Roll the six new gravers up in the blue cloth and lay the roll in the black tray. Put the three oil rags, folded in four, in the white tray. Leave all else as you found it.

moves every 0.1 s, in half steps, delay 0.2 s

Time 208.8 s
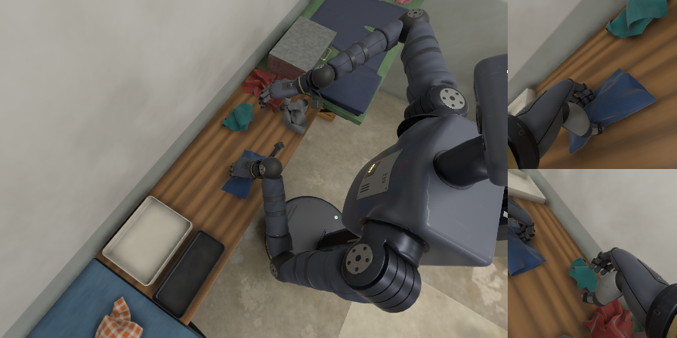C567 R528677386474597501403474502050t515514624i522579625m504579625r487580622l472581609e632612421 L506710329505600497586494450051t515488624i521422625m504422625r488426622l472410609e537689244

Lt500502500i500495500m500494500r500491500
L501502497502500504500t500504500i500494500m500495500r500493500l500499500
L501502497t500504500
L502502499502500504500t500504500m500498500r500497500l501500500
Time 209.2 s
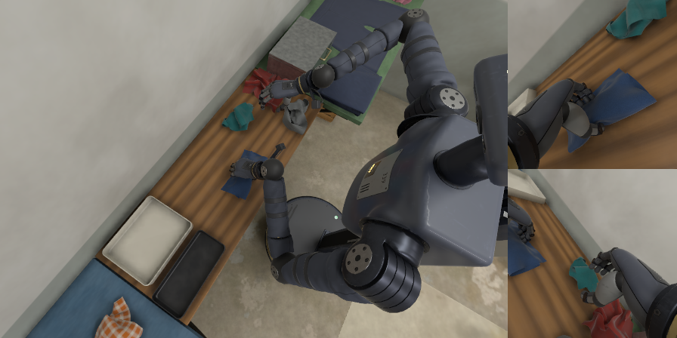C567 R528677386474597500403474502050t515514624i522579625m504579625r487580622l472581609e632612421 L506711329503600498586496450058t515490625i521417625m504417625r487417622l472413609e538689242

L502502499t500502500l500499500
L502504499502500504500t501500500l500499500
L500504500t500499500
L500504500
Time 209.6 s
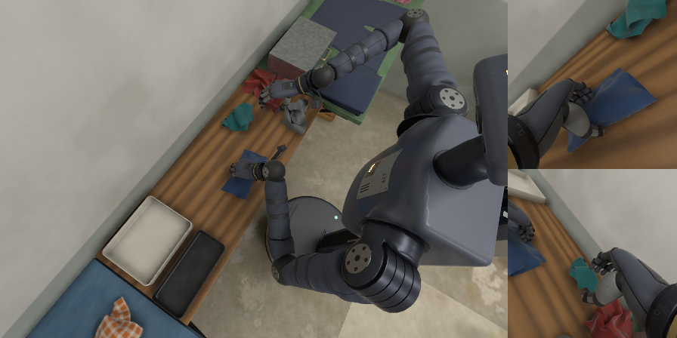C567 R528677386474597500403474502050t515514624i522579625m504579625r487580622l472581609e632612421 L506711329501600499586499450065t515494625i521414625m504414625r487413622l472412609e539689241

hold
hold
Lt500497500i500503500m500502500r500503500l500503500
Lt500495500m500501500r500507500l500507500
Lt501490500i500506500m500503500
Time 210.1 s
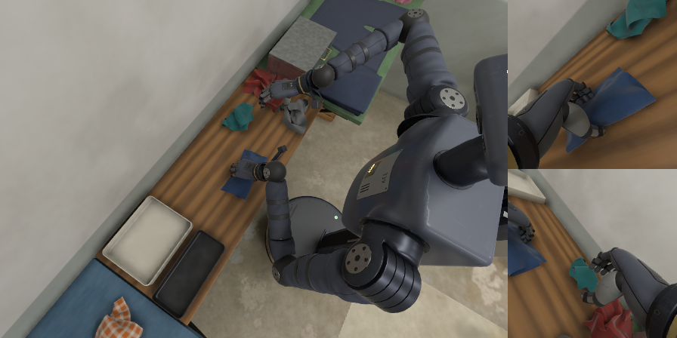C567 R528677386474597501403474502050t515514624i522579625m504579625r487580622l472581609e632612421 L506712329500600500587500450063t515493625i521414625m504414625r487413622l472412609e539689241

Lt501485499i500508500m500505500r500505500l500504500
Lr500503500l500502500
Lt501485499i500509500m500505500r500504500l500502500
Lm500505499l500502500
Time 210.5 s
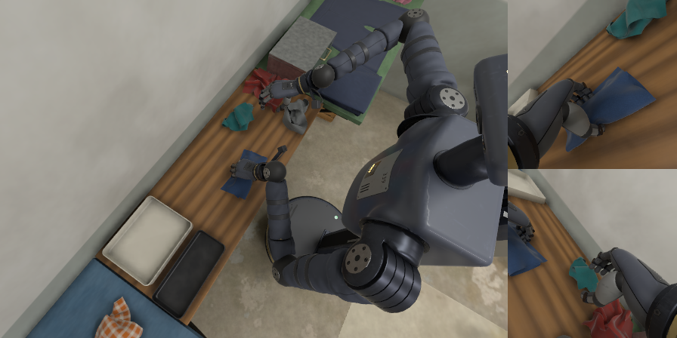C567 R528677386474597501403474502050t515514624i522579625m504579625r487580622l472581609e632612421 L507712329500600500587500450057t515489625i521416625m504417625r487419622l472418609e539689241

L498502501t500485498i500509499r500504500l500502500
Li500510499m500505499r500502500l500502500
L498502501r500502499
Ll500501500
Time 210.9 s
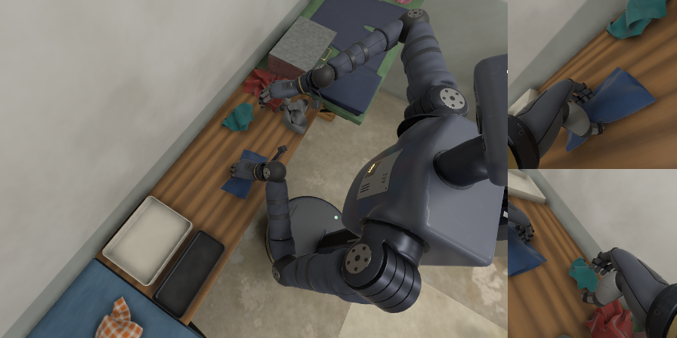C567 R528677386474597501403474502050t515514624i522579625m504579625r487580622l472581609e632612421 L506712329500600499587500450056t516488624i521417625m504418625r487421622l472421609e539689241

Lt500484498l500501500
hold
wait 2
Lm500505499
hold
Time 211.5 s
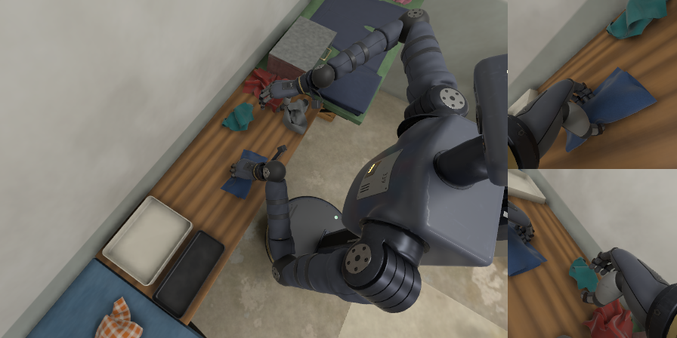C567 R528677386474597501403474502050t515514624i522579625m504579625r487580622l472581609e632612421 L506712329500600499587500450055t516488624i521418625m504419625r487421621l472422609e539689241

hold
hold
hold
hold
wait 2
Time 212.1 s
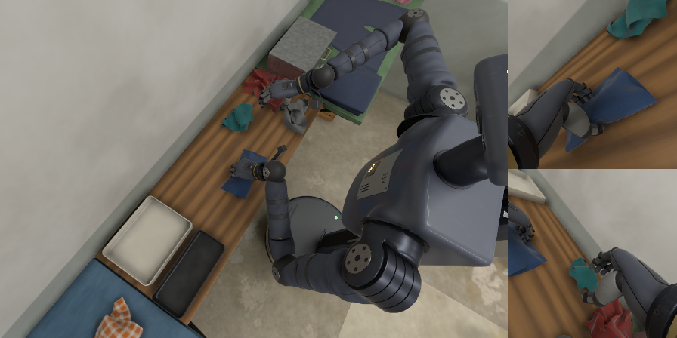C567 R528677386474597501403474502050t515514624i522579625m504579625r487580622l472581609e632612421 L506712329500600499587500450055t516488624i521418625m504419625r487421621l472422609e539689241

hold
hold
hold
Li500510499
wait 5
L499500498
hold
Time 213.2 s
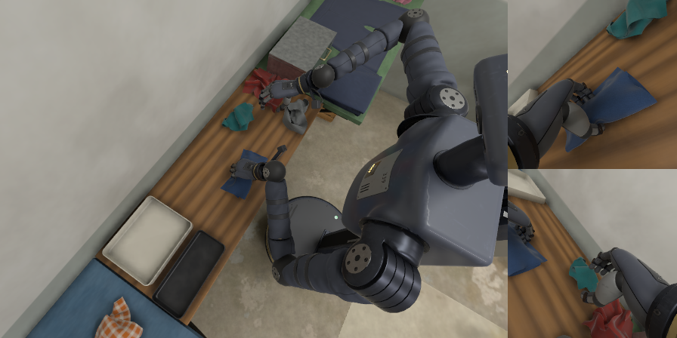C567 R528677386474597500403474502050t515514624i522579625m504579625r487580622l472581609e632612421 L506712329500600499587500450055t516488624i521418625m504419625r487421621l472422609e539689241

L498498501
L498496501
L500496500
L500494500499500498500l500501500
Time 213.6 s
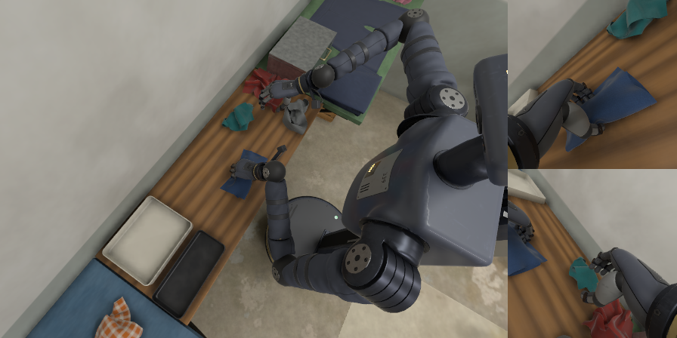C567 R528677386474597501403474502050t515514624i522579625m504579625r487580622l472581609e632612421 L506711329500600499587500450055t515488624i521418625m504419625r487421621l472422609e538689241

L500494500
L500494500
L500494500499500498500t501492500i500506500m500503500l500501500
L500496500i500506500m500503500l500502500
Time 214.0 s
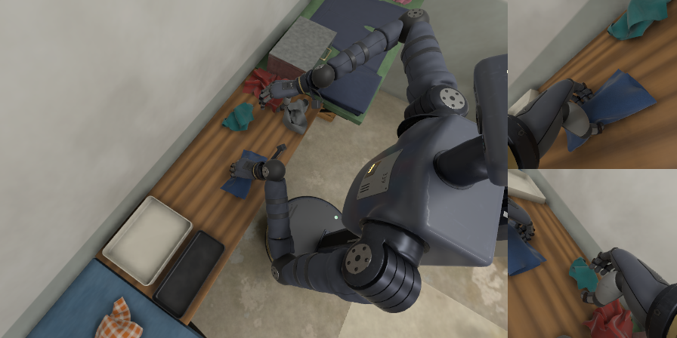C567 R528677386474597501403474502050t515514624i522579625m504579625r487580622l472581609e632612421 L506710329501600499587499450051t515485624i521419625m504420625r487422621l472423609e538689242

L500496500499500498500t501497500i500504500m500503500l500504500
L500492500i500505500m500504500
L501490502498502496500t500496499l501503500
L501488502497500493500t500495499i500504499m500503500l501503500e481494512
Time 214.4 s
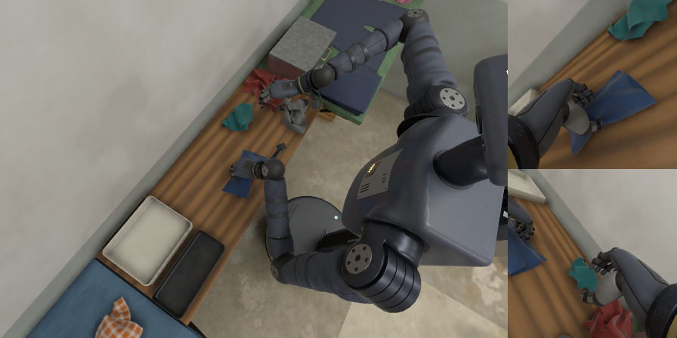C567 R528677386474597500403474502050t515514624i522579625m504579625r487580622l472581609e632612421 L506709329503600498587497450038t515478624i521425625m504424625r487423621l472426609e538689243

L500486500493500490500t500494499i500504499m500503500e472488512
L497486499493500488500t500494500i500505500m500504500l500503500e467484514
L500484500492500486500t500494499i500504500e471486519
L502484499491500484500t500493499i500505500m500504500r500501500l500503500e469484520
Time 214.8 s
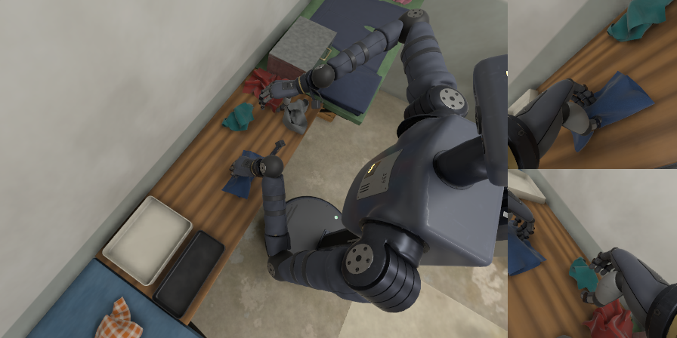C567 R528677386474597501403474502050t515514624i522579625m504579625r487580622l472581609e632612421 L506706329510599494586489450026t516471623i521432624m504429625r487423621l473430609e532686246

L500486500491500484500t500493498i500505499m500504499l500504500e464480518
L499490498489500485500t500494499i500505499m500504499e468480516
L500490500491500484500t500495499i500504499m500504499r500501500l500503500e474482515
L500492500493500488500t499506503i500500501m500502501r500504501l500505500e479484511
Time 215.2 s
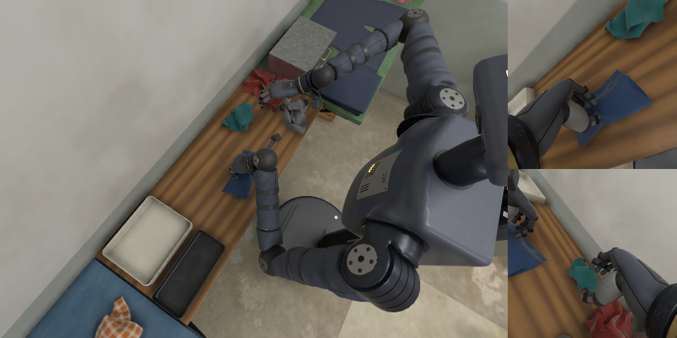C567 R528677386474597501403474502050t515514624i522579625m504579625r487580622l472581609e632612421 L507703329520597488584477451014t516464621i521437624m504433624r487423621l472433609e525683249

Lt499506504i500499502m500502502l500505500e489492505
Lt499504503i500500502m500502502r500504500l500505500
Lt500498501i500503501m500504501r500505500l500505500
Lt500495500i500505500m500506500r500505500l500505500
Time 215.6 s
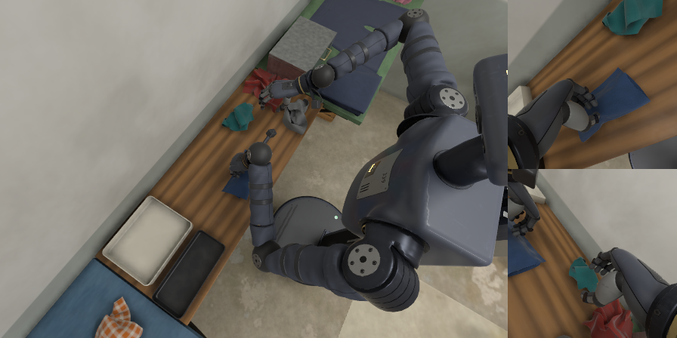C567 R528677386474597501403474502050t515514624i522579625m504579625r487580622l472581609e632612421 L507702329527595484582469452016t515468624i521438625m504436625r487427622l472439609e522680251

Lt500494500i500506500m500506500r500505500l500505500
Lt500495500i500506500m500506500r500505500l500504500
Lt500495500i500506500m500506500r500505500
L499498498501502502500t500507499i500493499m500494499r500503500l500492500
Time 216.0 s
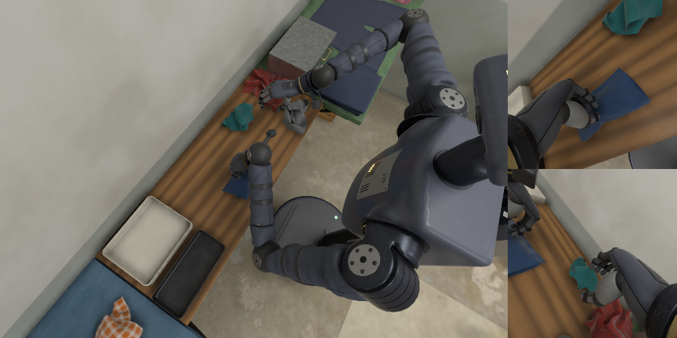C567 R528677386474597500403474502050t515514624i522579625m504579625r487580622l472581609e632612421 L507702329527595484582469452005t515463625i521443626m504443626r487433622l472445609e522680251

L497494493504508505500t500512500i500490499m500490499r500498500l500487500
L493490488506512508500t500504500i500495500m500496500r500504500l500494500
L490486482508516514500t500508500i500492500m500492500r500496500l500492500
L489484479511520515500l501493500
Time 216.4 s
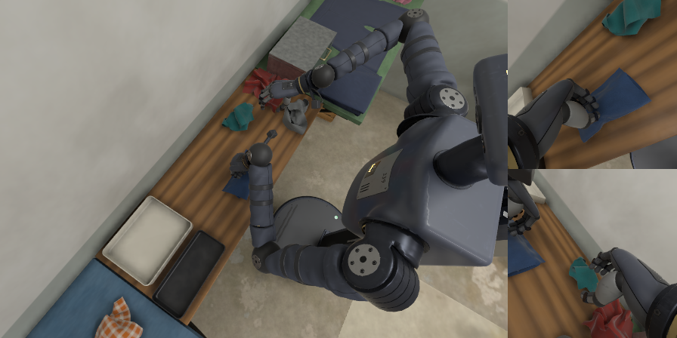C567 R528677386474597500403474502050t515514624i522579625m504579625r487580622l472581609e632612421 L506701328524596485581472449015t515469625i521439625m504438625r487435622l472437609e522680248

L488484477513524514500t500507500i500493500m500492500r500493500l501492500
L485486476515526515500t500503500i500497500m500497500r500497500l500496500
L485490476517526514500t500504500i500496500m500497500r500496500l500496500
L487492475516524513500t500504500i500496500m500497500r500497500
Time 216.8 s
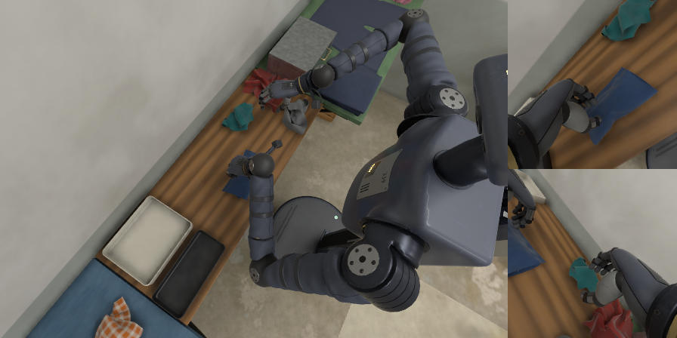C567 R528677386474597500403474502050t515514624i522579625m504579625r487580622l472581609e632612421 L503697323510599491574486434027t515474625i521432625m504431625r487431622l473429609e520679236

L487494475514524512500l500497500
L485498476514524512500m500498500r500498500
L485502476515522509500
L485502474515522509500t500501500i500499500m500499500l500499500
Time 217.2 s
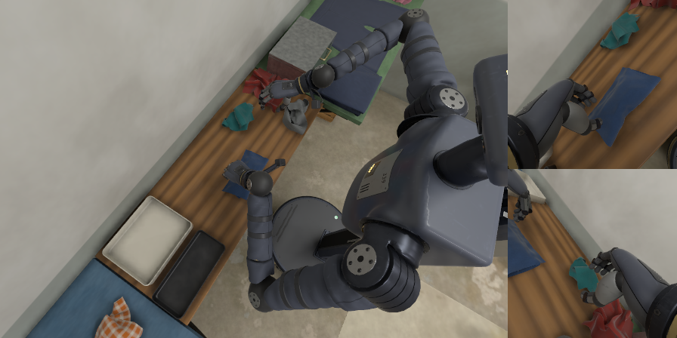C567 R528677386474597500403474502050t515514624i522579625m504579625r487580622l472581609e632612421 L500696318499600501560502420035t515478625i521428625m504428625r487428622l472426609e520676221

L483502470515522509500
L483502470516522506500
L483504470515524504500
L481504471516524506500t500501500m500499500r500499500l500499500
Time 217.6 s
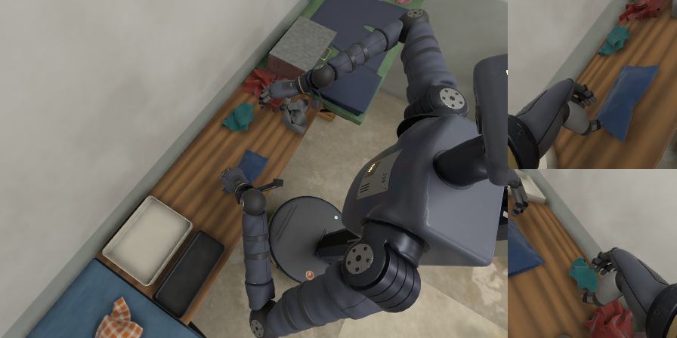C567 R528677386474597500403474502050t515514624i522579625m504579625r487580622l472581609e632612421 L496696313493599513545515412036t515479625i521427625m504427625r487427622l472425609e521669205

L483504475516522506500
L485504476515522504500i500499500
L486506478514524503500
L486506482516524502500t500501500m500499500r500499500l500499500
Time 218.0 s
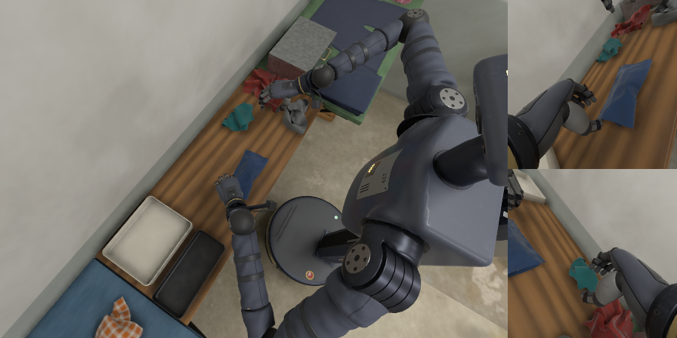C567 R528677386474597500403474502050t515514624i522579625m504579625r487580622l472581609e632612421 L492697307492596526527527408038t515479625i521427625m504426625r487426622l472424609e520659193

L488506488518522501500
L489510489518522501500
L489514494518522501500e505508502
L489518500518524501500e523546514
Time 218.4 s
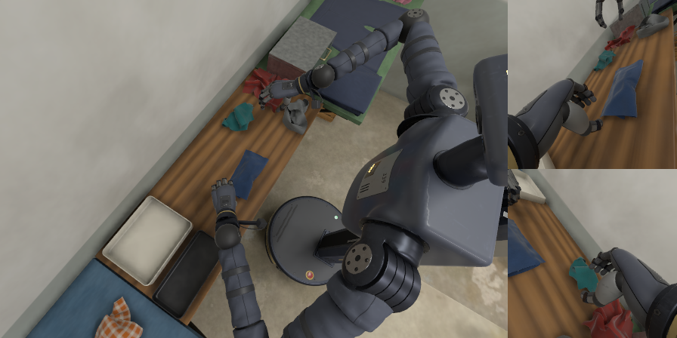C567 R528677386474597501403474502050t515514624i522579625m504579625r487580622l472581609e632612421 L490698304496592539510539408039t514480624i521426625m504426625r487425622l472423609e517650189

L491528504520526500500e530566529
L487532506522524499500e527566538
L489530505519520498500e518552538
L493522503513514499500
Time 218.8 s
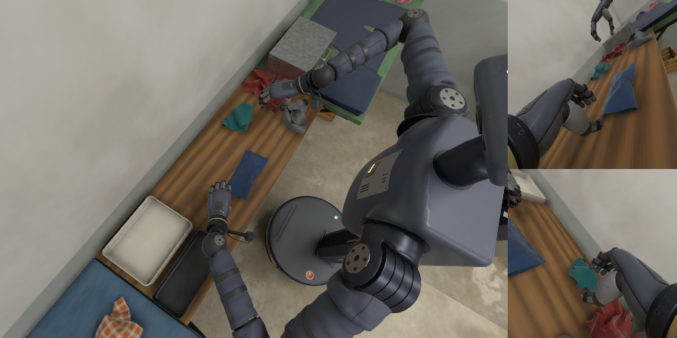C567 R528677386474597501403474502050t515514624i522579625m504579625r487580622l472581609e632612421 L487703304504586552494552415039t514480624i521426625m504425625r487425622l472423609e522662195

L496510502506508499500
hold
L500500500
hold
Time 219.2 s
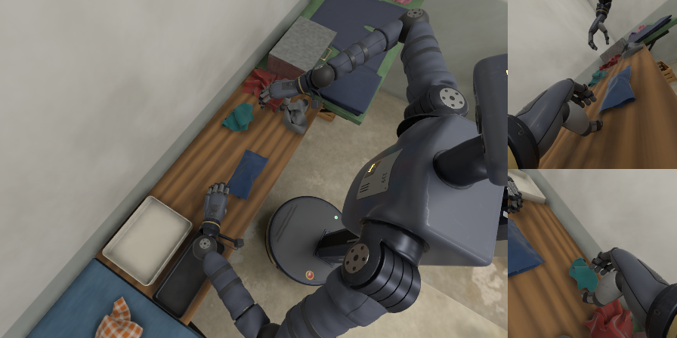C567 R528677386474597500403474502050t515514624i522579625m504579625r487580622l472581609e632612421 L486707305510581558487559420039t514480624i521426625m504425625r487425622l472423609e523667199

L501500502t501500500m500501500r500501500l500501500
L502502506500502500500
L504502509500504500500
L504504509502506499500t500499500i500501500m500501500r500501500
L504504509l500501500
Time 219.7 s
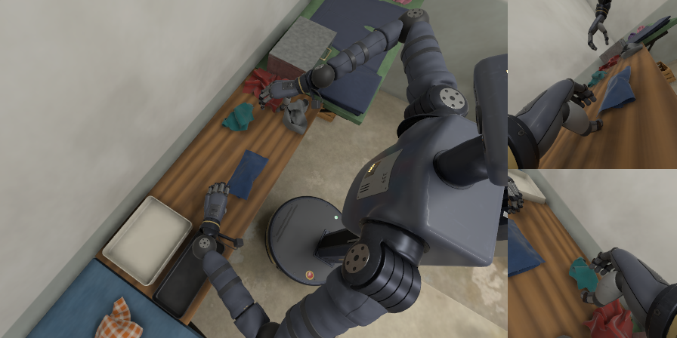C567 R528677386474597501403474502050t515514624i522579625m504579625r487580622l472581609e632612421 L486707306510581558486559420039t515480624i521426625m504426625r487426622l472424609e523667200

L506502508500504500500
L506502508500504500500
L505502511502504499500r500501500
L505502511t500495499i500503499m500501499
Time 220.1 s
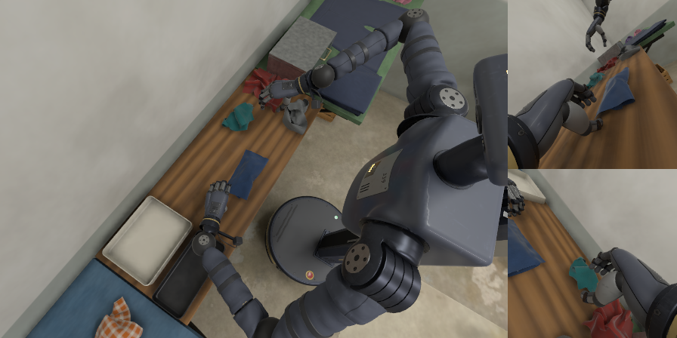C567 R528677386474597501403474502050t515514624i522579625m504579625r487580622l472581609e632612421 L487708308513580558483559421037t515479624i521427625m504427625r487426622l472425609e522668202

L504502509t500492498i500504499m500502499
L504502509t499500500i500501500m500501500
L504500509t500501501m500499501r500501500l500501500
L504500509503502501500t500498500i500501500m500500501
